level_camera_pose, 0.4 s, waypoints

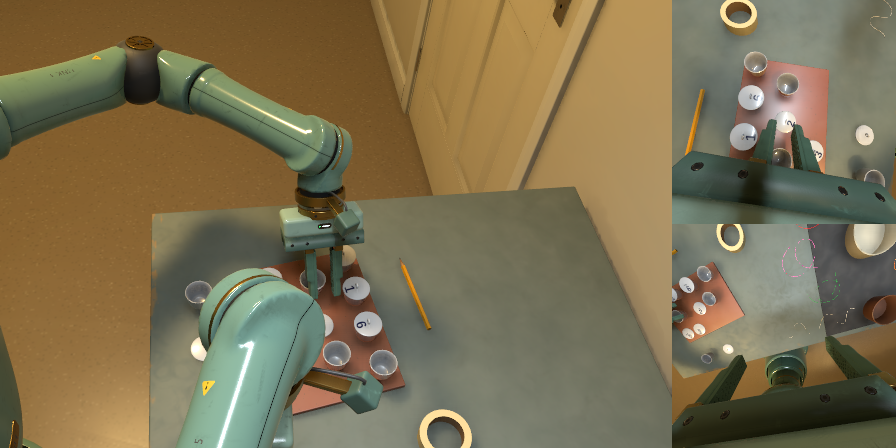R -19 670 261, 0 100 0, 8 0 -100, 110. L 50 867 563, 10 87 -49, -98 0 -20, 22. Camera 951, 6 79 62, 100 -8 0
R495667315500600500508500400110 L512717391510587451402500480022

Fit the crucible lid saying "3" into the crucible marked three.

L495721396504586450400500492022
